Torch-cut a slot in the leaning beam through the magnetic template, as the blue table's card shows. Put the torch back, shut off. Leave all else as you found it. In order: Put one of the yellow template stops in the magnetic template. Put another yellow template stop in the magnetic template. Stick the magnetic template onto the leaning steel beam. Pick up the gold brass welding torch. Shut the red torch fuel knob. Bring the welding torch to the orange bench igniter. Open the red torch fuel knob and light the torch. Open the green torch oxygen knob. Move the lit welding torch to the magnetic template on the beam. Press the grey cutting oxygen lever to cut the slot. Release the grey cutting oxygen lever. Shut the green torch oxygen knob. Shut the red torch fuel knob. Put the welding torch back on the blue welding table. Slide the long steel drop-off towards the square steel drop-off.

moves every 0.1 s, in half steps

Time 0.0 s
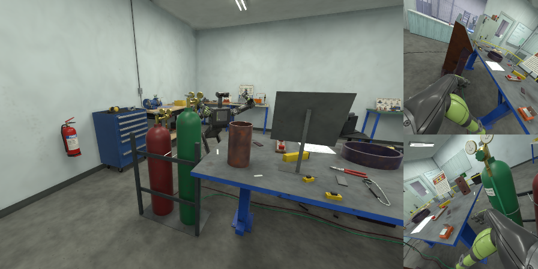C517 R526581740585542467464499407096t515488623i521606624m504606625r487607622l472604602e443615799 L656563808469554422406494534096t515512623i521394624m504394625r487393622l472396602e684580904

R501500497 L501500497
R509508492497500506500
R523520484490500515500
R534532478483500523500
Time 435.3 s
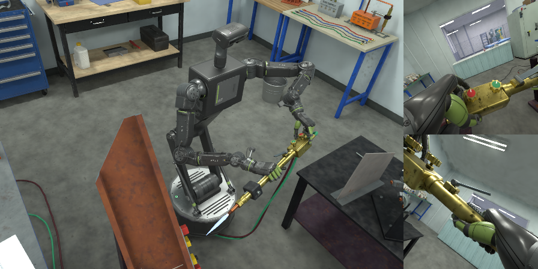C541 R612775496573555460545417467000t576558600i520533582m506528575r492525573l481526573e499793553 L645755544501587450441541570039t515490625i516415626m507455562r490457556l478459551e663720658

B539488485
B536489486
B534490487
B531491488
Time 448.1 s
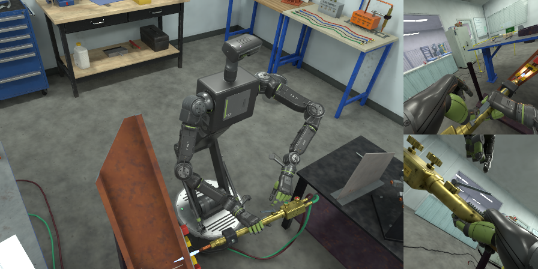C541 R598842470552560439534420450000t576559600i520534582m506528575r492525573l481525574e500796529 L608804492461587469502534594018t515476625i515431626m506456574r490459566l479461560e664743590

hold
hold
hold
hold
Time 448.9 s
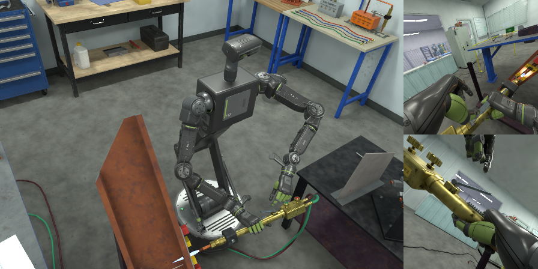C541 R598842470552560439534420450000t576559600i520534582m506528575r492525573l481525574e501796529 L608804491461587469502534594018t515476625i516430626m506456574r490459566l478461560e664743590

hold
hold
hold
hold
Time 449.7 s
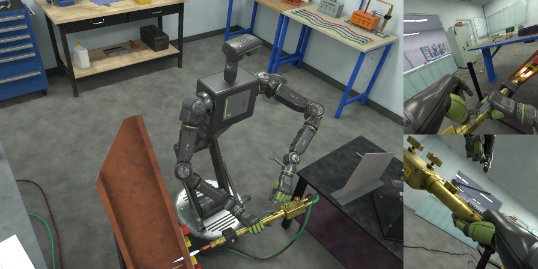C541 R598842470552560439534420450000t576559600i520534582m506528575r492525573l481525574e501796529 L608804491461587469502534594018t515476625i516430626m506456574r490459566l478461560e664743590

hold
hold
hold
hold
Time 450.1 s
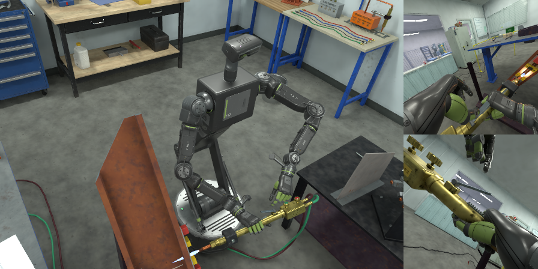C541 R598842470552560439534420450000t576559600i520534582m506528575r492525573l481525574e501796529 L608804491461587469502534594018t515476625i516430626m506456574r490459566l478461560e664743590

hold
hold
hold
hold
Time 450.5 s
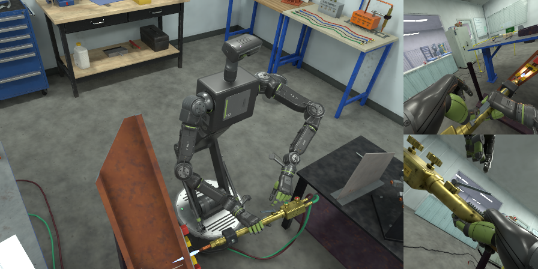C541 R598842470552560439534420450000t576559600i520534582m506528575r492525573l481525574e501796529 L608804491461587469502534594018t515476625i516430626m506456574r490459566l478461560e664743590

hold
hold
hold
hold
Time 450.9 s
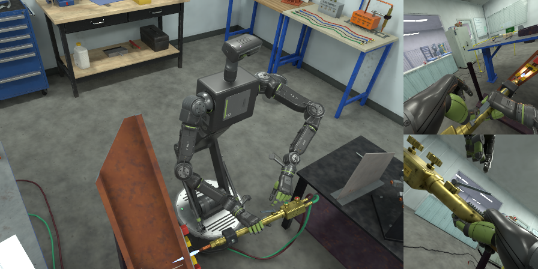C541 R598842470552560439534420450000t576559600i520534582m506528575r492525573l481525574e501796529 L608804491461587469502534594018t515476625i516430626m506456574r490459566l478461560e664743590

hold
hold
hold
hold
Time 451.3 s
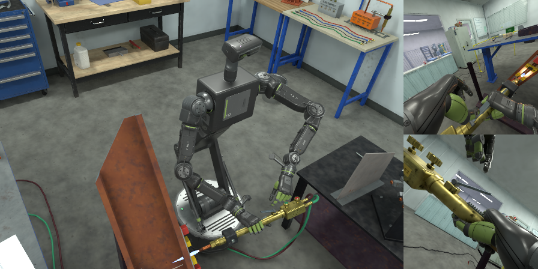C541 R598842470552560439534420450000t576559600i520534582m506528575r492525573l481525574e501796529 L608804491461587469502534594018t515476625i516430626m506456574r490459566l478461560e664743590

hold
hold
hold
hold
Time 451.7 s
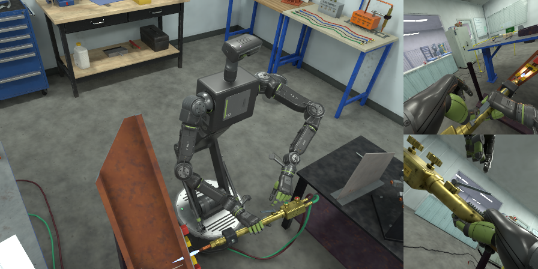C541 R598842470552560439534420450000t576559600i520534582m506528575r492525573l481525574e501796529 L608804491461587469502534594018t515476625i516430626m506456574r490459566l478461560e664743590

hold
hold
hold
hold
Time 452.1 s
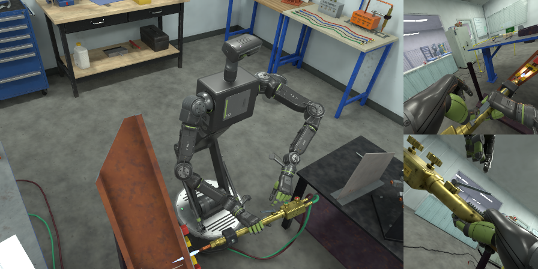C541 R598842470552560439534420450000t576559600i520534582m506528575r492525573l481525574e501796529 L608804491461587469502534594018t515476625i516430626m506456574r490459566l478461560e664743590

hold
R494490499 L488502500499496497500
R487490495507500495500 L477506496498490495500
R481490494 L466514495498482492500
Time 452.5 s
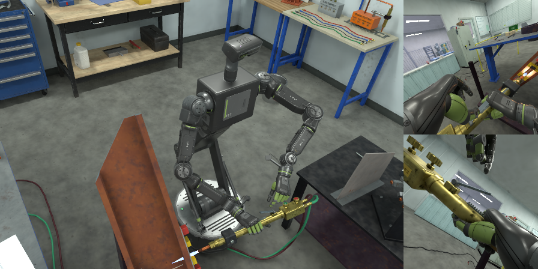C541 R596842468553560439533420450000t576559600i520534582m506528575r492525573l481525574e500796529 L605805490465588467499535594018t515476625i516430626m506456574r490459566l478461560e663746589

R481490494507500492500 L463520493496476491500
R481490494 L460524494494472490500
R482490495 L460526494494470490500
R482490495 L463526493494470490500
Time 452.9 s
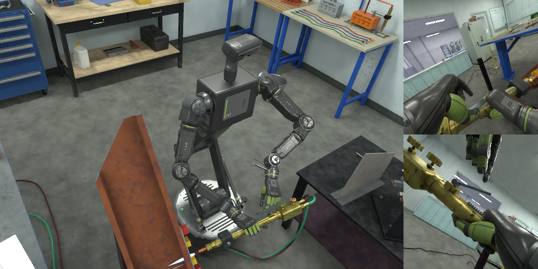C541 R593842466554559439532419451000t576559600i520534582m506528575r492525573l481525574e498795528 L597811488479588458482538591018t515476625i516430626m506456574r490459566l478461560e655761586

R483492498 L464526494494472490500
R483492498 L471520495497478494500
R489492499 L478510499497486496500
R495490502 L490502501
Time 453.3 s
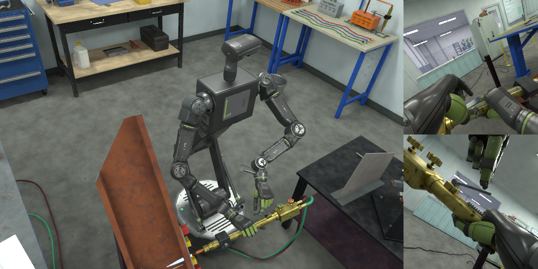C541 R590842465554559439532419451000t576559600i520534582m506528575r492525573l481525574e496794527 L591815486489588454471542586018t515476625i516430626m506456574r490459566l478461560e645770583

R498490504 L498500504
hold
hold
hold
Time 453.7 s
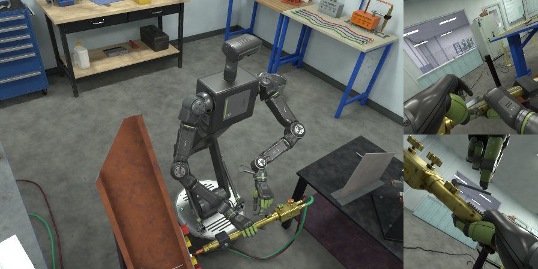C541 R590842465554559439532419451000t576559600i520534582m506528575r492525573l481525574e496794527 L591816486489588454471542586018t515476625i516430626m506456574r490459566l478461560e645770582

hold
L504504500
L506512497
L506518497
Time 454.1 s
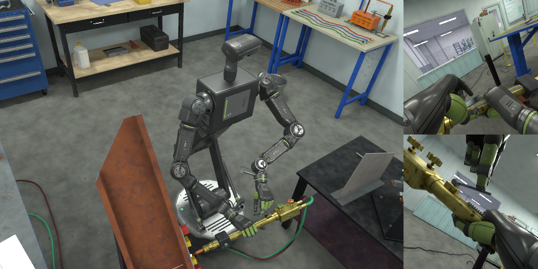C541 R590842465554559439532419451000t576559600i520534582m506528575r492525573l481525574e496794527 L592818485489588454471542586018t515476625i516430626m506456574r490459566l478461560e644771583

L506518497
L508516498500498500500e493502496
L506512497
L505506498
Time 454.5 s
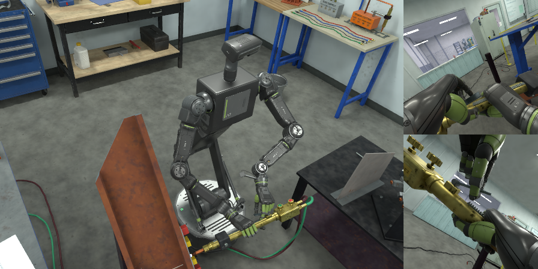C541 R590842465554559439532419451000t576559600i520534582m506528575r492525573l481525574e496794527 L594821484489588454471542586018t515476625i516430626m506456574r490459566l478461560e643772582

hold
hold
hold
hold
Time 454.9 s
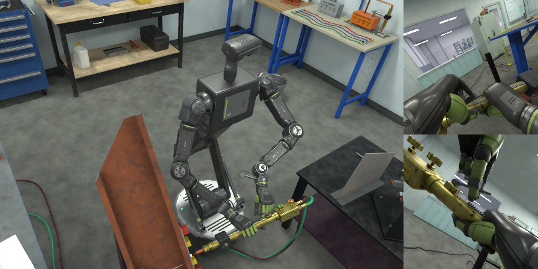C541 R590842465554559439532419451000t576559600i520534582m506528575r492525573l481525574e496794527 L594822483489588454471541586018t515476625i516430626m506456574r490459566l478461560e643772582

hold
R500490504 L501496503
hold
hold
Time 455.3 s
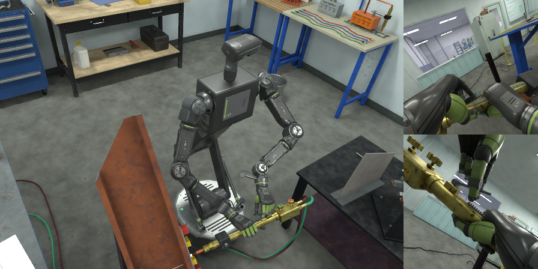C541 R590842465554559439532419451000t576559599i520534582m506528575r492525573l481525574e496794527 L594822483489588454471541586018t515476625i516430626m506456574r490459566l478461560e643772582

hold
hold
hold
hold
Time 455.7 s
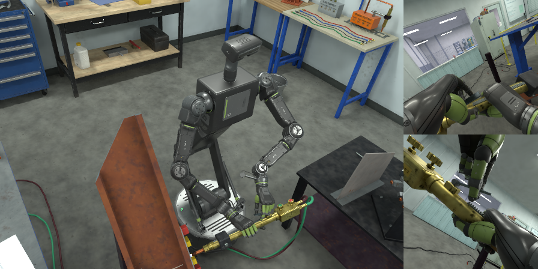C541 R590842465554559439532419451000t576559600i520534582m506528575r492525573l481525574e496794527 L594822483489588454471541586018t515476625i516430626m506456574r490459566l478461560e643772582

hold
R500490504
hold
hold
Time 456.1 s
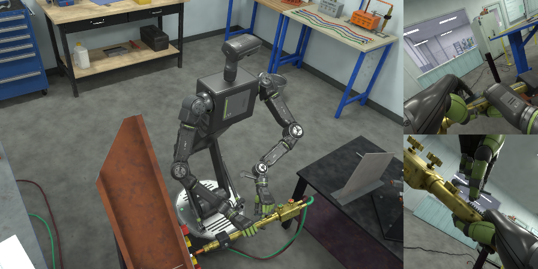C541 R590842465554559439532419451000t576559600i520534582m506528575r492525573l481525574e496794527 L594822483489588454471541586018t515476625i516430626m506456574r490459566l478461560e643772582

hold
hold
hold
hold
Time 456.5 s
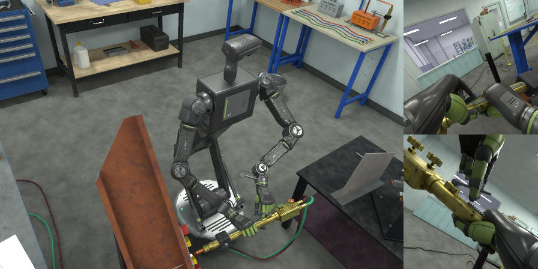C541 R590842465554559439532419451000t576559599i520534582m506528575r492525573l481525574e496794527 L594822483489588454471541586018t515476625i516430626m506456574r490459566l478461560e643772582

hold
hold
hold
hold
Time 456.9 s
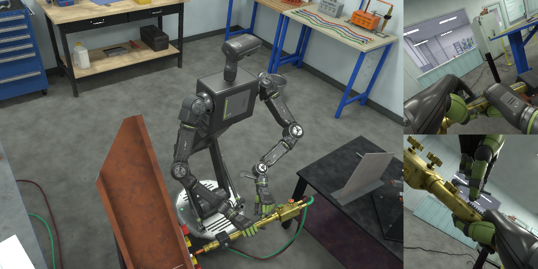C541 R590842465554559439532419451000t576559600i520534582m506528575r492525573l481525574e496794527 L594822483489588454471541586018t515476625i516430626m506456574r490459566l478461560e643772582

hold
hold
hold
hold
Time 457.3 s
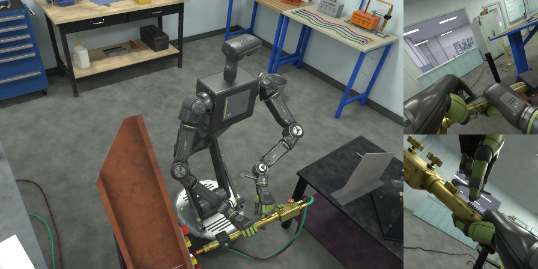C541 R590842465554559439532419451000t576559600i520534582m506528575r492525573l481525574e496794527 L594822483489588454471541586018t515476625i516430626m506456574r490459566l478461560e643772582

hold
hold
hold
hold
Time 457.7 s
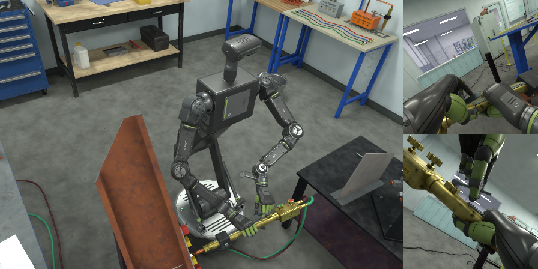C541 R590842465554559439532419451000t576559600i520534582m506528575r492525573l481525574e496794527 L594822483489588454471541586018t515476625i516430626m506456574r490459566l478461560e643772582

hold
hold
hold
hold
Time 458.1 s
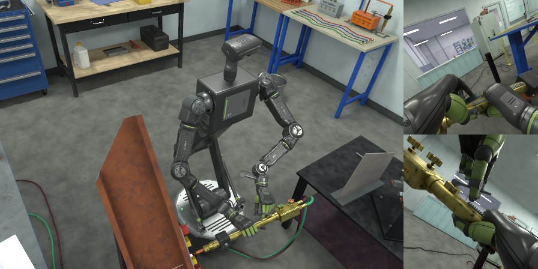C541 R590842465554559439532419451000t576559600i520534582m506528575r492525573l481525574e496794527 L594822483489588454471541586018t515476625i516430626m506456574r490459566l478461560e643772582

hold
hold
hold
hold
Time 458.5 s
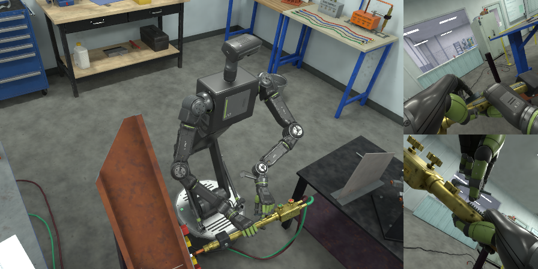C541 R590842465554559439532419451000t576559599i520534582m506528575r492525573l481525574e496794527 L594822483489588454471541586018t515476625i516430626m506456574r490459566l478461560e643772582

hold
hold
hold
hold
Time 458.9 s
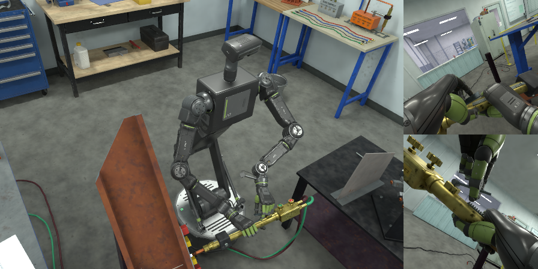C541 R590842465554559439532419451000t576559600i520534582m506528575r492525573l481525574e496794527 L594822483489588454471541586018t515476625i516430626m506456574r490459566l478461560e643772582

hold
hold
hold
hold
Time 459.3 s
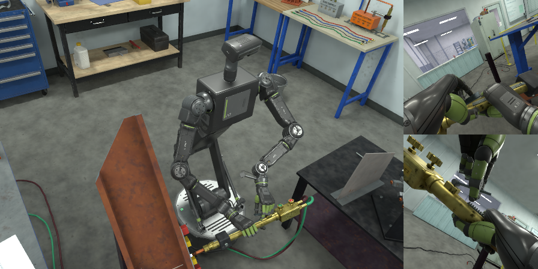C541 R590842465554559439532419451000t576559599i520534582m506528575r492525573l481525574e496794527 L594822483489588454471541586018t515476625i516430626m506456574r490459566l478461560e643772582

hold
hold
hold
hold
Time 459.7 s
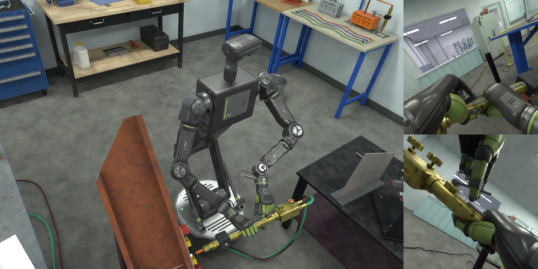C541 R590842465554559439532419451000t576559600i520534582m506528575r492525573l481525574e496794527 L594822483489588454471541586018t515476625i516430626m506456574r490459566l478461560e643772582

hold
hold
hold
hold
